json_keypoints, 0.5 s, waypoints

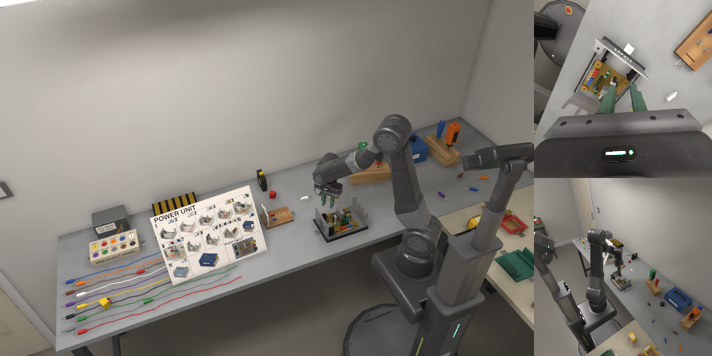R 417 207 140, 0 1 -100, 75 66 0, 26. Base. Camera -724 793 1470, 71 -20 -67, -34 -94 -8
{"arm": {"points": [417.5, 206.7, 260.3, 400.0, 192.4, 140.3, 434.3, 222.4, 140.4]}, "base": [0.0, 0.0, 0.000]}

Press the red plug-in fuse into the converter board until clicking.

{"arm": {"points": [476.9, 294.7, 249.9, 479.8, 272.5, 129.8, 472.5, 317.5, 130.0]}, "base": [0.0, 0.2, 0.000]}
